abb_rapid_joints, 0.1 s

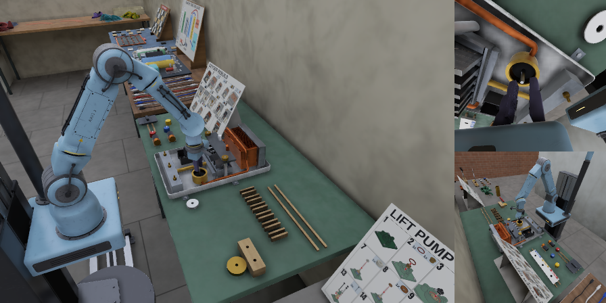R joints -10 30 -6 118 -4 38 -143, 502 42 78, 1 0 -100, -72 -69 0, 20. Torso joints 455. Base. Camera 284 -844 772, 30 77 -57, 92 -38 -3
MoveAbsJ [-10.4,29.7,-6.3,117.5,-4.3,37.8,-143.3], vmax, fine, tool0;
g_MoveTo 20.0;
Set_torso [455.4];
Set_base [0.0,0.0,0.0];

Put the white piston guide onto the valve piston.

MoveAbsJ [-5.9,24.3,-7.5,122.3,-4.7,38.6,-144.5], vmax, fine, tool0;
g_MoveTo 41.5;
